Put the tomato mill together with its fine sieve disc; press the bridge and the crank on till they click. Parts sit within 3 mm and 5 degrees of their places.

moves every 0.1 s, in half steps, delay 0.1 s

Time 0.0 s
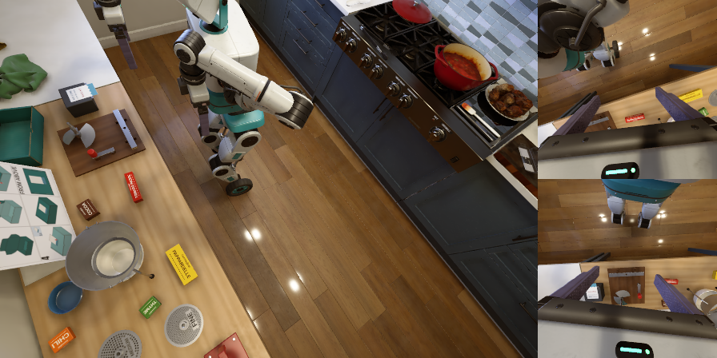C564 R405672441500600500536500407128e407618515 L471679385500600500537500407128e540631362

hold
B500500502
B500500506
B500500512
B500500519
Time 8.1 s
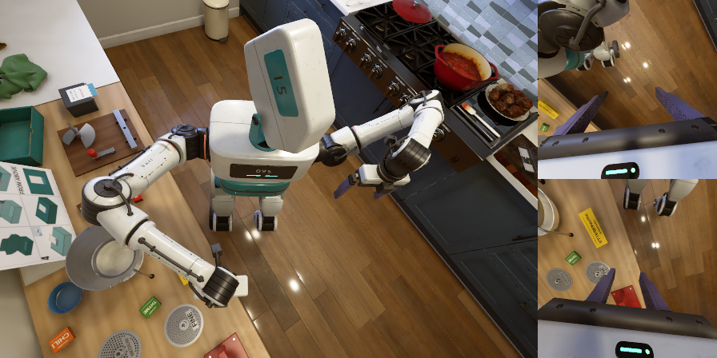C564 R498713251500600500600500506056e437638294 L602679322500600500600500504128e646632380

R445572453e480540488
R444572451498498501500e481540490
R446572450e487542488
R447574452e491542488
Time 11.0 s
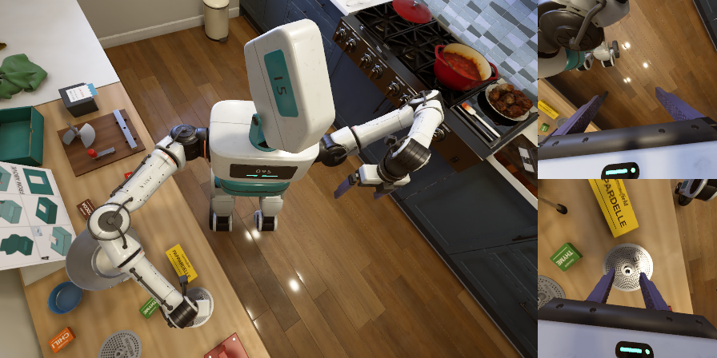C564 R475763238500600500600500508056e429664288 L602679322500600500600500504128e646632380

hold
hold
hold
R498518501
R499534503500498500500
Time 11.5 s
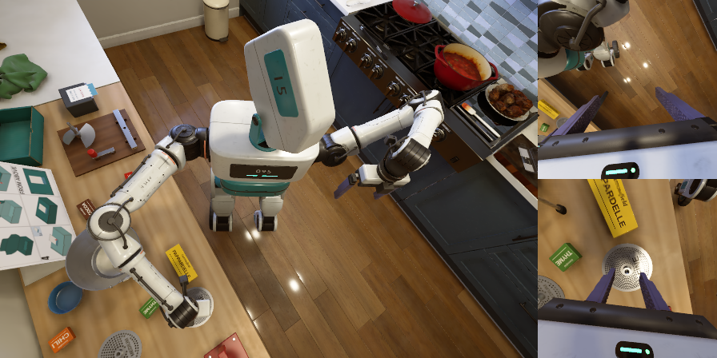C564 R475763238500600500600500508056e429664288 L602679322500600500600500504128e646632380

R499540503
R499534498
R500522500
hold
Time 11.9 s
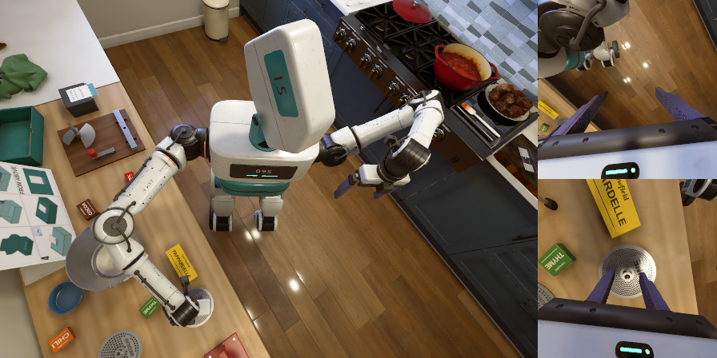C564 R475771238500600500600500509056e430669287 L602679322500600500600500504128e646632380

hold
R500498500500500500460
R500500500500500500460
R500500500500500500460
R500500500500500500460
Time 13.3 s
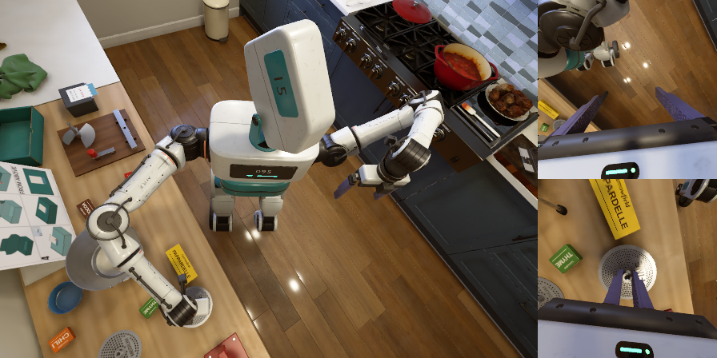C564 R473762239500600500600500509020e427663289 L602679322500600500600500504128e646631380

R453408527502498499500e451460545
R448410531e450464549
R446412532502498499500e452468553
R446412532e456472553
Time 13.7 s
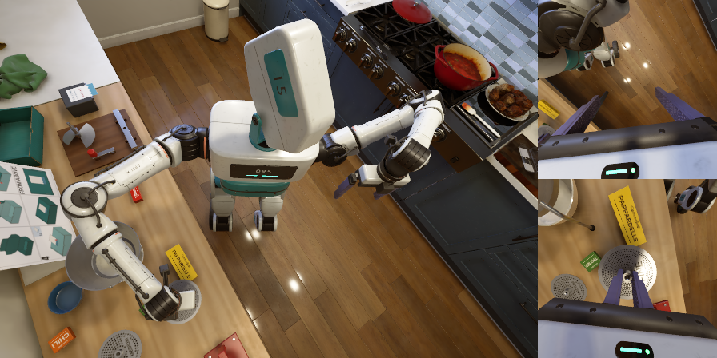C564 R464742244500600500599500510020e416654299 L602679322500600500600500504128e646631380

R442414533501498502500
R435424538501498502500
R427438543501498502500
R416458550
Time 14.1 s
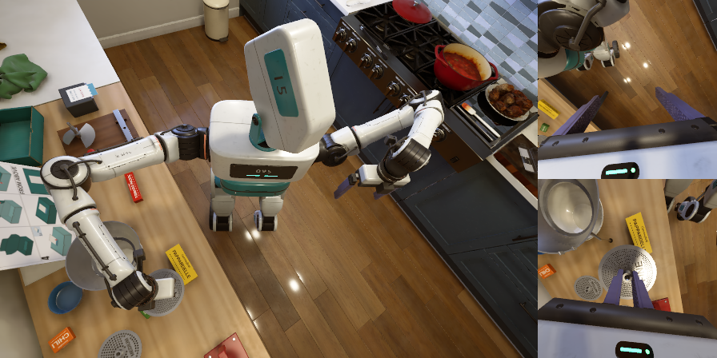C564 R451724252500600499599500512020e406650312 L602679322500600500600500504128e646631380

R411478552502498499500
R407492553502498499500e454536576
R405496554501498502500e461540575
R406498556501498502500e466552571
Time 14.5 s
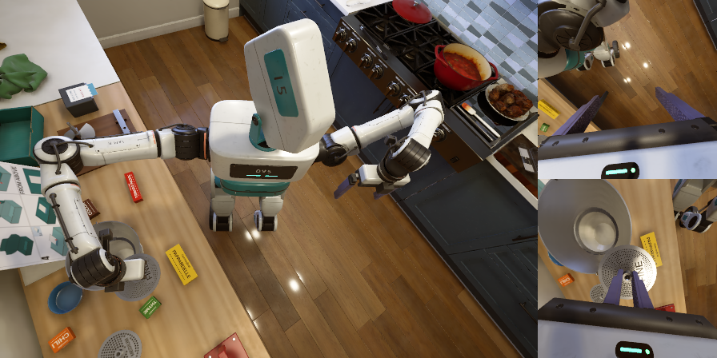C564 R432718262501600499599499513020e394656328 L602679322500600500600500504128e646632380

R408504555503498501500e471558569
R413524551503498501500e479560562
R422544543501498502500
R447570529
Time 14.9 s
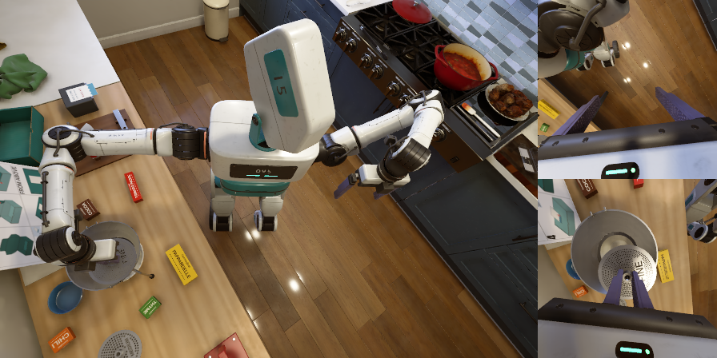C564 R412720274501600500599499515020e388668344 L602679322500600500600500504128e646632380

R473586515
R490574506
R497550503
R500526500
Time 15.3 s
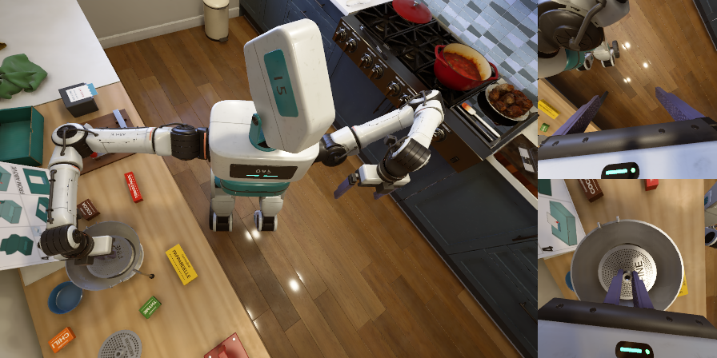C564 R404736278500600500599500515020e386676350 L602679322500600500600500504128e646632380

R500510500
hold
R500500500
hold
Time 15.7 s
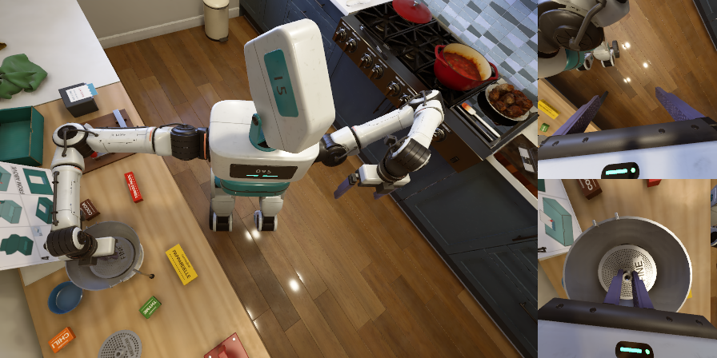C564 R404740278500600500599500515020e386677351 L602679322500600500600500504128e646631380

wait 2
R501506502
R501514502
R501516502
R501516502
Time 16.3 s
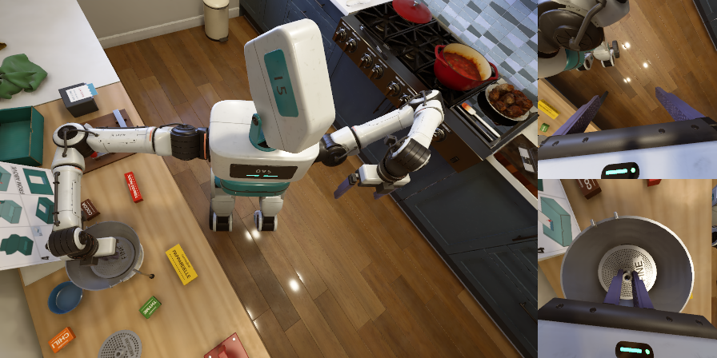C564 R404742278500600500599500515020e386677351 L602679322500600500600500504128e646631380

R500518500
R500520500
R500512500
hold
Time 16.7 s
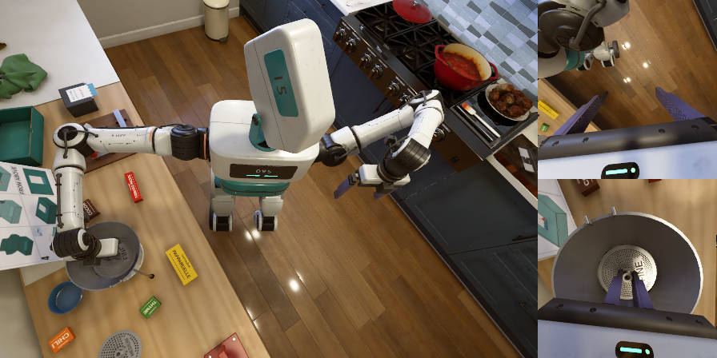C564 R404746278500600500599500515020e386677351 L602679322500600500600500504128e646631380

hold
R500502500500500500536
hold
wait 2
R500502500
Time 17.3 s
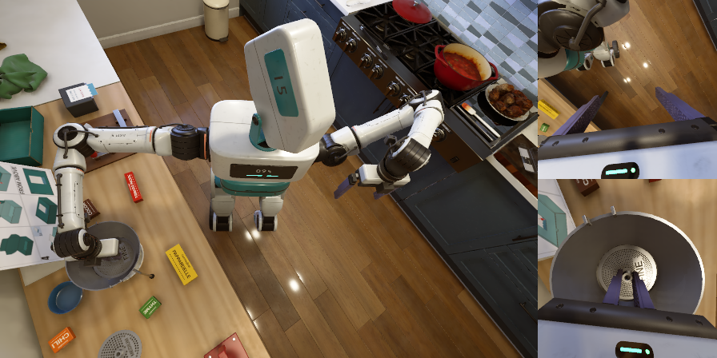C564 R404747278500600500599500515033e386677351 L602679322500600500600500504128e646631380

hold
hold
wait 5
Re498496501
hold
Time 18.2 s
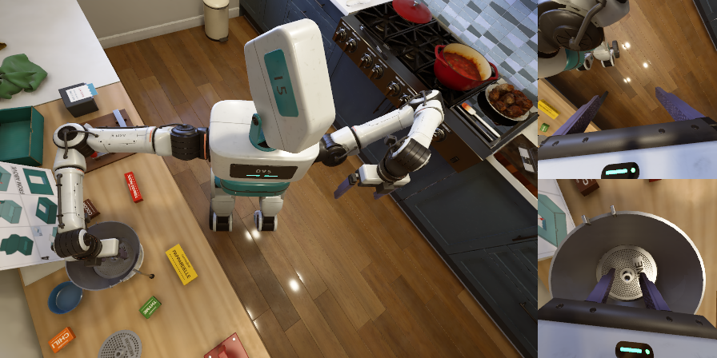C564 R404747278500600500599500515056e386677351 L602679322500600500600500504128e646631380

hold
Re498500501
Re498500501
Re498500501
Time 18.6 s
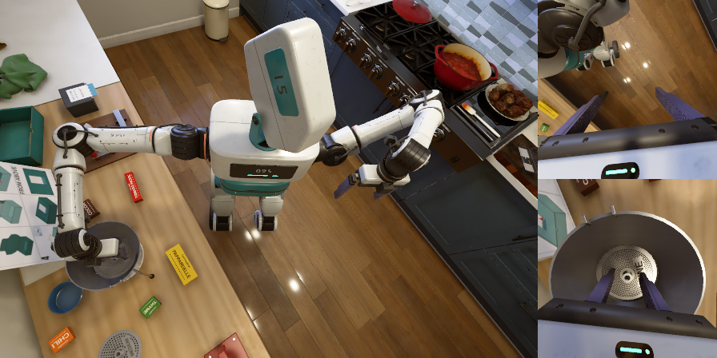C564 R404747278500600500599500515056e386676351 L602679322500600500600500504128e646631380

Re498500501
Re498498501
Re498498501
Re498500501
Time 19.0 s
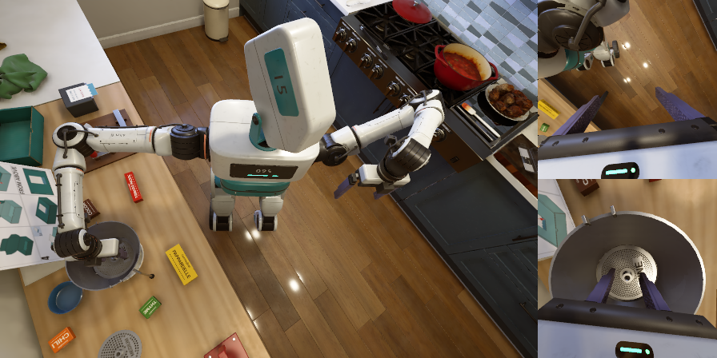C564 R404747278500600500599500515056e386676351 L602679322500600500600500504128e646631380

Re498500501
Re498500501
Re498500501
Re498500501
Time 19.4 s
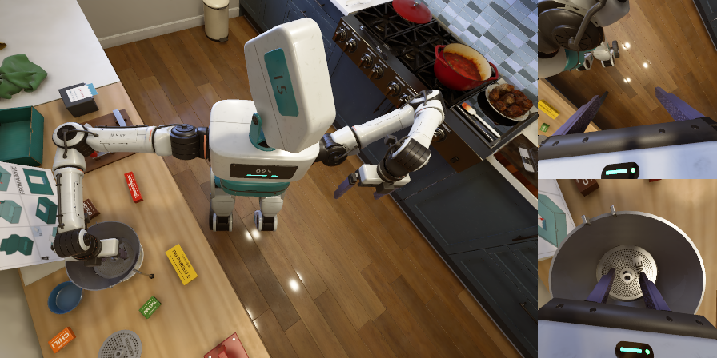C564 R404747278500600500599500515056e386676351 L602679322500600500600500504128e646631380

Re498498501
Re498498501
Re498500501
Re498500501
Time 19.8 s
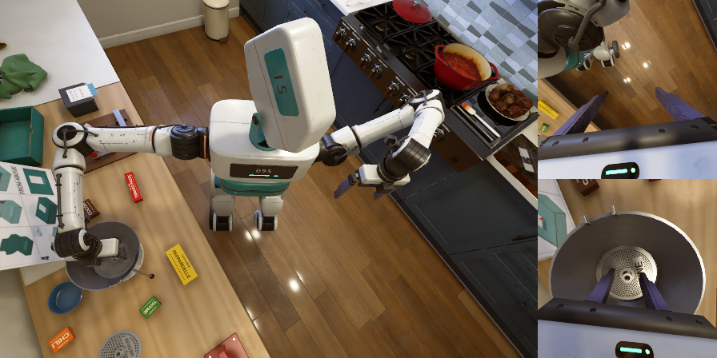C564 R404747278500600500599500515056e386676351 L602679322500600500600500504128e646631380

Re498500501
Re498500501
Re498500501
Re498500501
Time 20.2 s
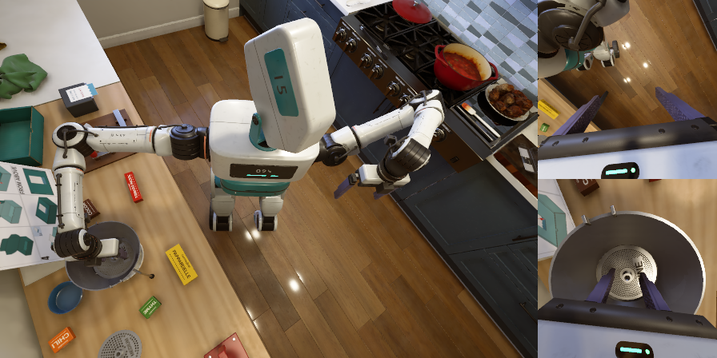C564 R404747278500600500599500515056e386676351 L602679322500600500600500504128e646631380

Re498500501
Re498500501
Re505412492
Re508392488
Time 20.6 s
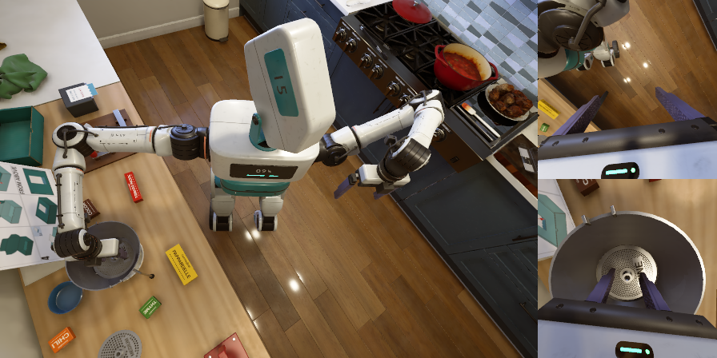C564 R404747278500600500599500515056e386676351 L602679322500600500600500504128e646631380

Re502430495
Re520340475 Le500498500
R502498499
R502460489
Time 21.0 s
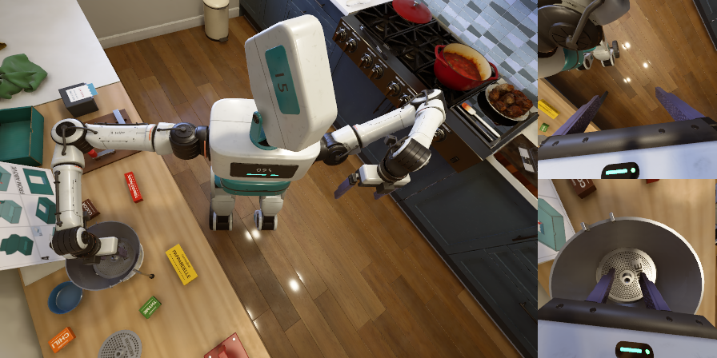C564 R404747280502600499599498512056e386674353 L603680322500600500600500504128e647630380

R507420484
R511374479
R528326461
R545292455
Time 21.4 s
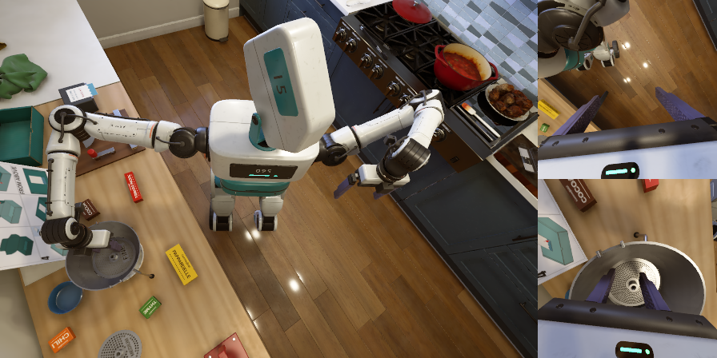C564 R398743285504600499600496505056e387667359 L602679322500600500600500504128e646631380

R567282463e551338459
R585298486e550366479
R590334523e541406512
R565396556e529450547
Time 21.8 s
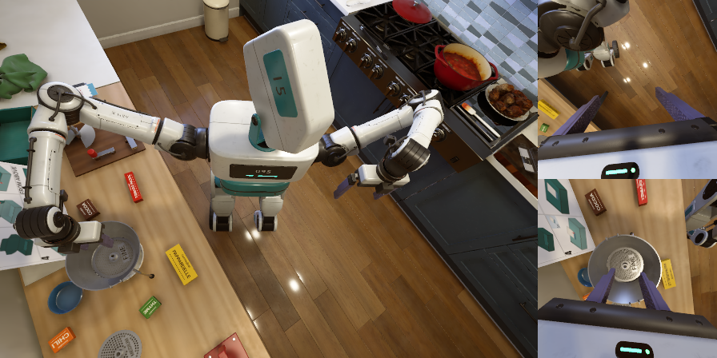C564 R408707283499600500599501515056e393642357 L602679322500600500600500504128e646631380

R546430568e526466561
R548434567e527470558
R546442557e521482548
R534454545e516490535
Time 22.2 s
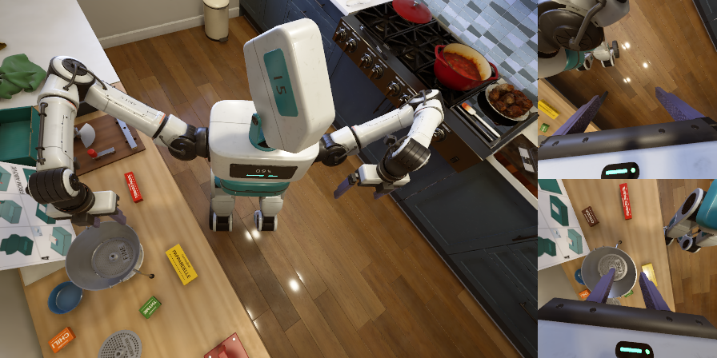C564 R419691297499600499599501516056e400632369 L602679322500600500600500504128e646631380

R517474528e510494520
R506492510
R501500502
hold
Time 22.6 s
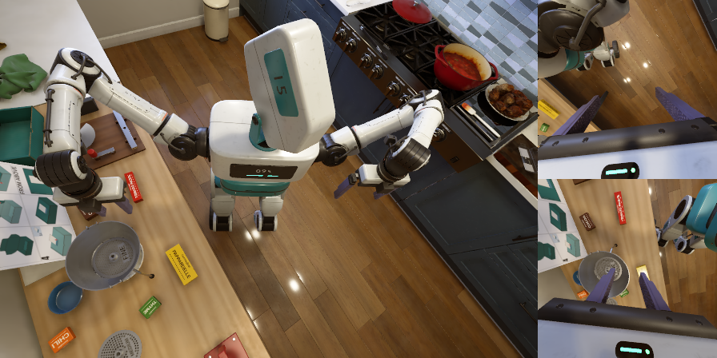C564 R423687302500600500599500516056e402631374 L602679322500600500600500504128e646631380

hold
hold
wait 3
B501500498
B501500492
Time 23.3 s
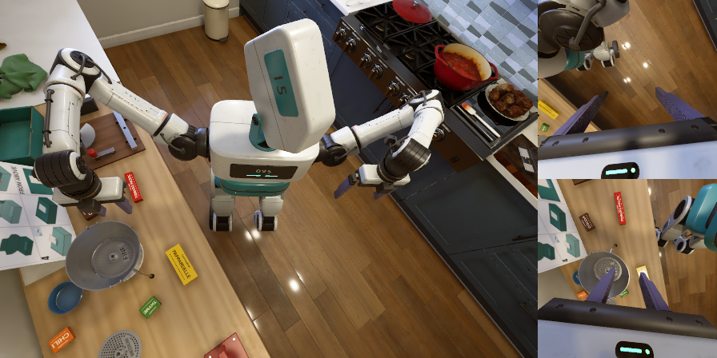C564 R422687302500600500599500515056e402631374 L602679322500600500600500504128e646631380

R499500498 B501500481
R498500501 B502500467
B503500455
R498500501 L499500498 B503500444
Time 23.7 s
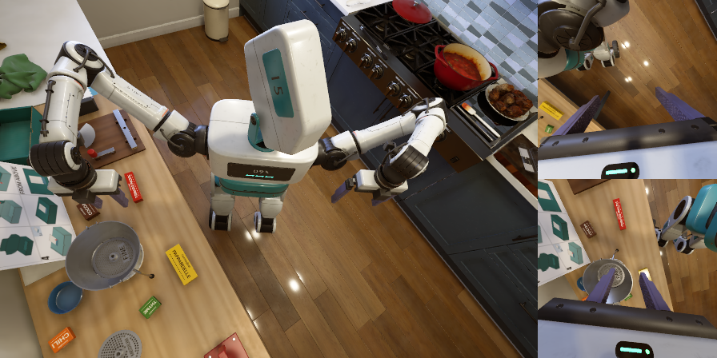C564 R417687309500600500600500508056e402631380 L599679315500600500600500497128e646631372

L499500498 B503500436
B504500430
B504499427
R500500500 B504499426
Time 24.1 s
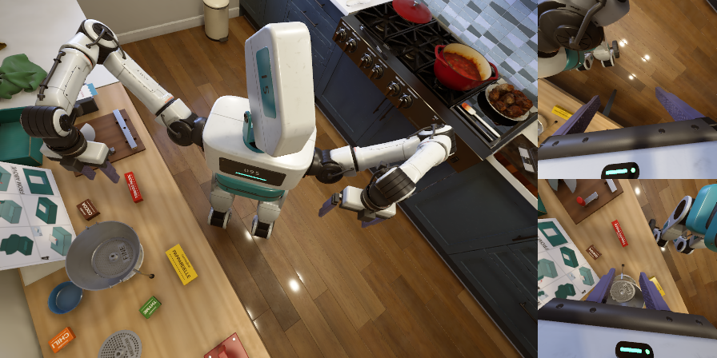C564 R407687330500600500599500488056e406631401 L586679300500600500597500477128e644631347

L498500501 B504500427
B504500430
B503500436
B503500444
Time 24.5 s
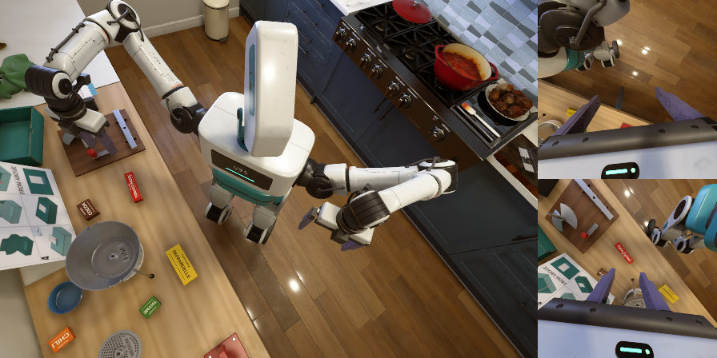C564 R401686355500600500594500467056e415631425 L568679286500600501590500456128e635631320

B503500454
B502500466
R499500498 B501500479
L503500501 B500500491
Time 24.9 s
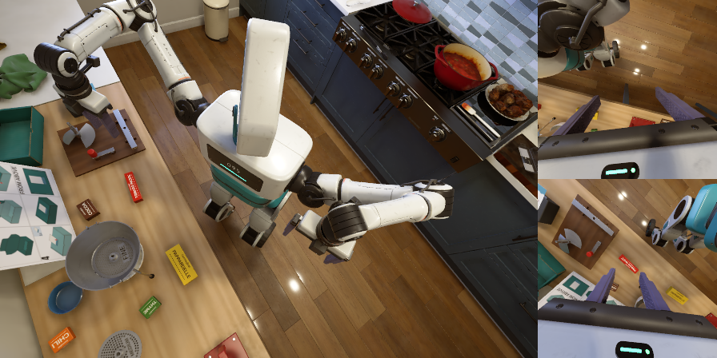C564 R399687370500600500589500455056e424631439 L557679280500600500584500445128e627631303

R501500497
hold
hold
hold
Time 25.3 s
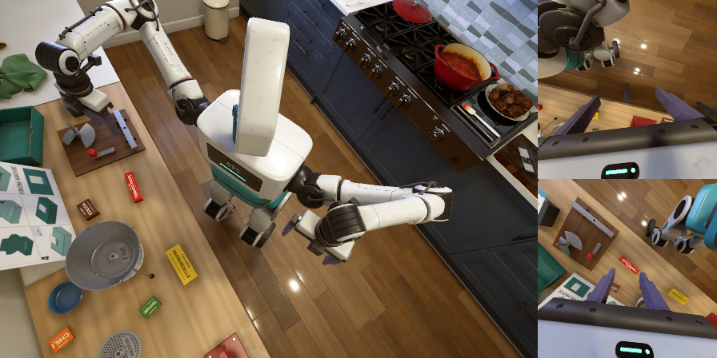C564 R400687370500600500589500454056e425631440 L557679280500600500583500444128e626631301

R485510510500498500492
R465522520500494500500
R447534529500492500500
R434544539500490500500
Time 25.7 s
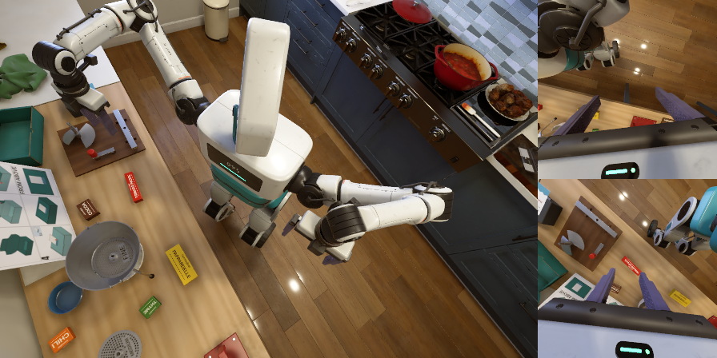C564 R394690373500600500590500457056e424634441 L557679280500600500583500444128e626631301

R427548543500490500500e488532513
R425550544501490502500
R423550545501488504500
R422550543501488502500
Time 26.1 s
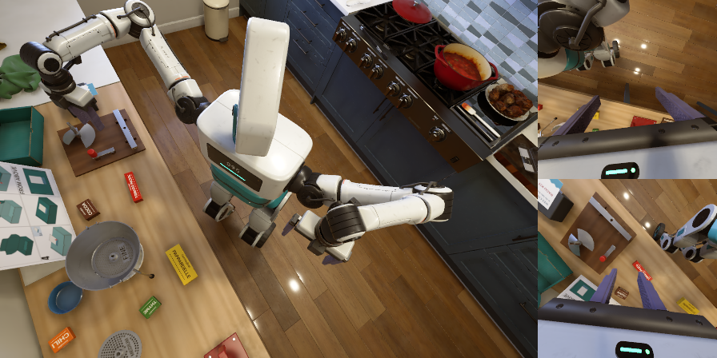C564 R379700382501600499593499464048e421641444 L557679280500600500583500444128e626631301

R423550545501488502500
R421550546501488502500
R421548546501488502500
R423550545501490504500
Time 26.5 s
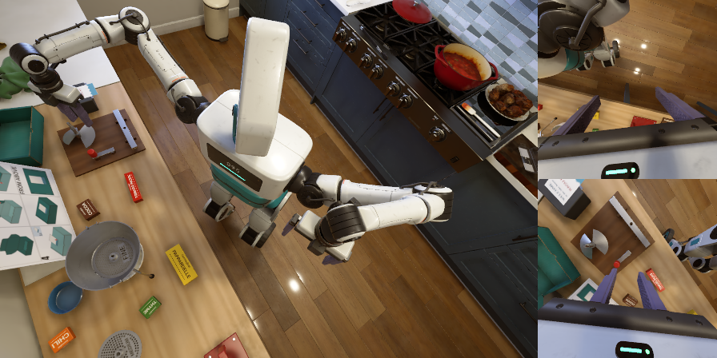C564 R362711392501600499596499473048e416647444 L557679280500600500583500444128e626631301

R423550545501490504500
R421548546501488502500
R420548544501488502500
R422552543501488502500
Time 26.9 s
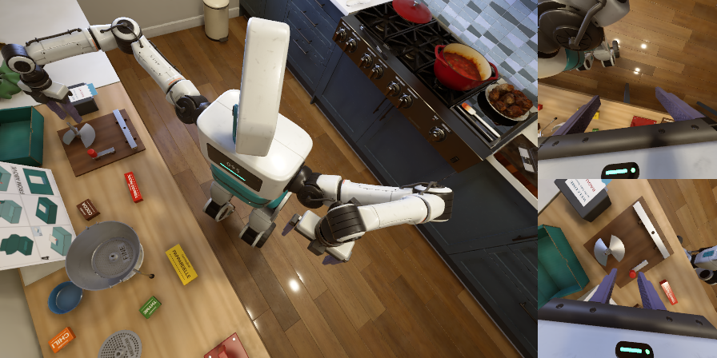C564 R345722402501600499598499481048e410654440 L557679280500600500583500444128e626631301

R430556540501488504500
R442558533501490504500
R462552519501492504500
R481542507501494502500
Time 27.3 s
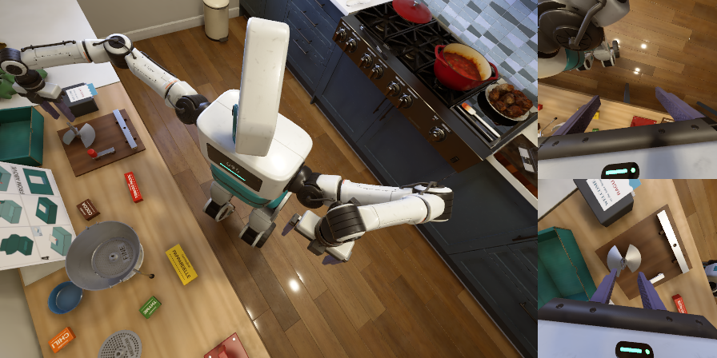C564 R331735409501600499599499489048e402665434 L557679280500600500583500444128e626631301

R493524503
R496512501
hold
R500500500
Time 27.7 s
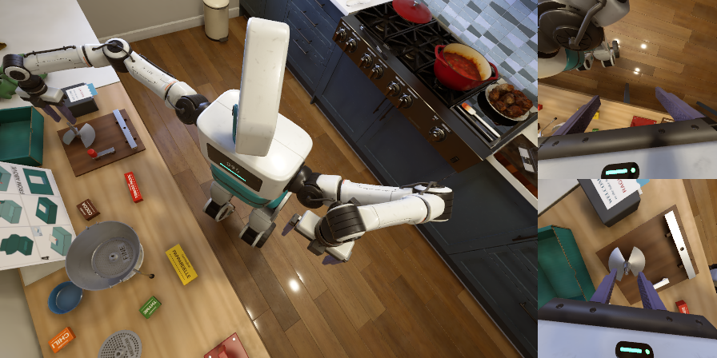C564 R330739410501600500600499491048e401668433 L557679280500600500583500444128e626631301

hold
hold
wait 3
R501500497
hold
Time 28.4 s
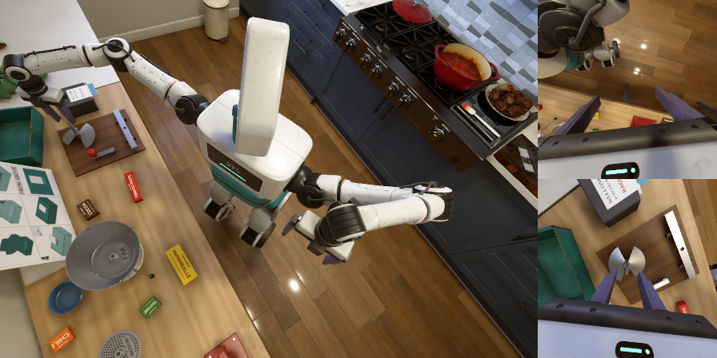C564 R330739410500600500600500491048e401668433 L557679280500600500583500444128e626631301

hold
hold
R498522501
R498546501
R500564500
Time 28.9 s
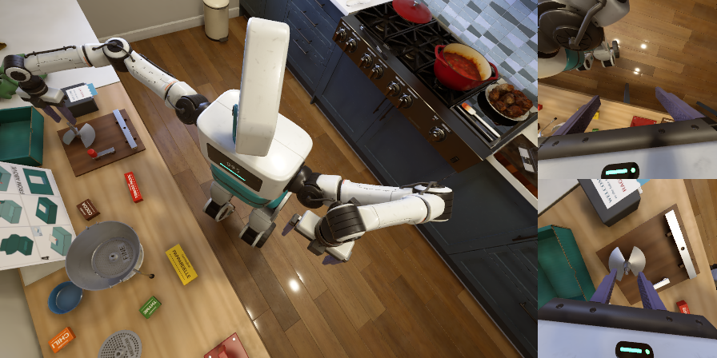C564 R330741410500600500600500491048e401668433 L557679280500600500583500444128e626631301

R500566500
R500560500
R498548501
R498528501
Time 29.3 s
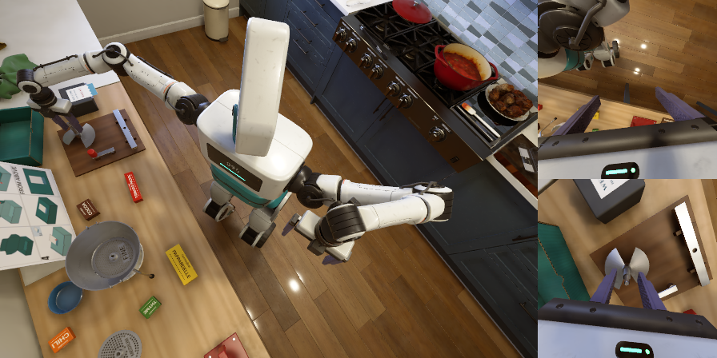C564 R330755410500600500600499491048e400672432 L557679280500600500583500444128e626631301

R500510500
hold
R500498500501498502460
R500498500500498500460
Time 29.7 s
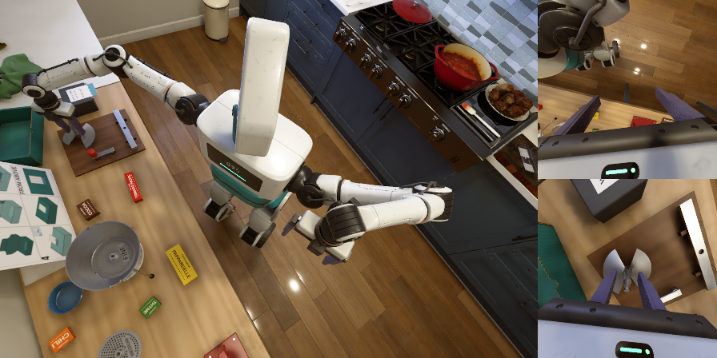C564 R330758410500600500600500491048e399673431 L557679280500600500583500444128e626631301

R500500500500500500460
hold
R500500500500500500460
R501500502500500500477
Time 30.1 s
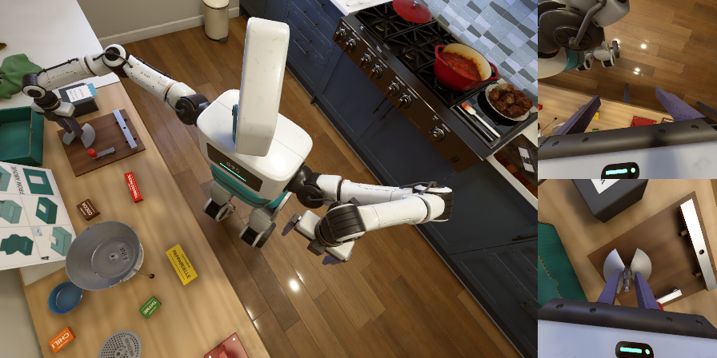C564 R330758410500600500600500492023e399673431 L557679280500600500583500444128e626631301

hold
hold
R500500500
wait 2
R500476500
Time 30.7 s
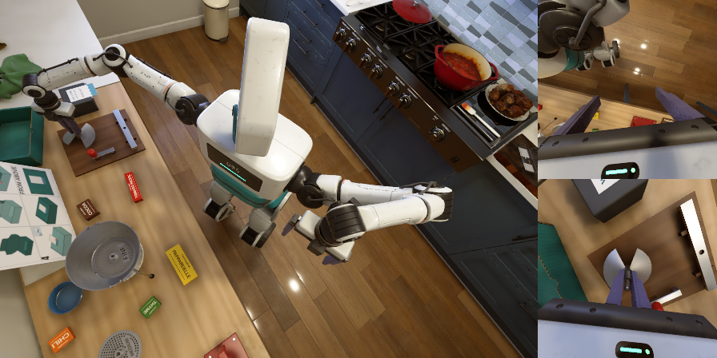C564 R330758410500600500600500492015e399673431 L557679280500600500583500444128e626631301

R502450499
R506422489
R514406475500500500500
R525414454500496500500
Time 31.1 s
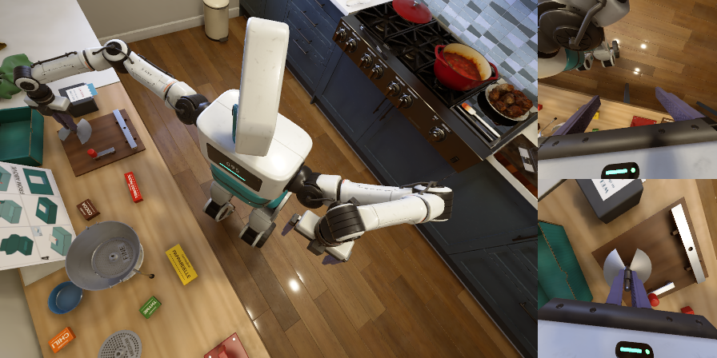C564 R331746408500600500600500492015e401669433 L556679280500600500583500444128e626631301

R538434432500494500500
R545452418499494498500
R549462410499494498500
R551468409499492498500
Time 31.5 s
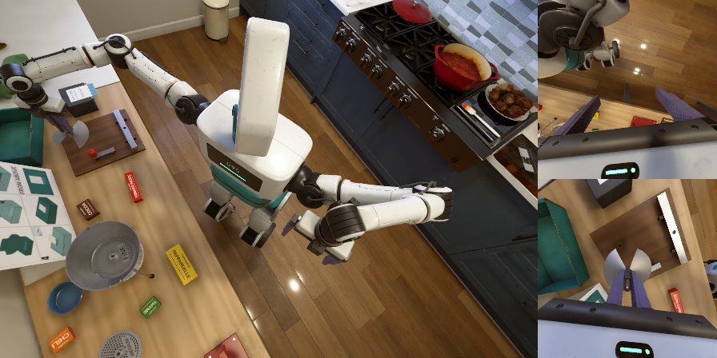C564 R339733393500600501600500496015e402665434 L557679280500600500583500444128e626631301

R549468410497492499500
R549466410497494499500
R551466409499494498500
R551468409500494500500
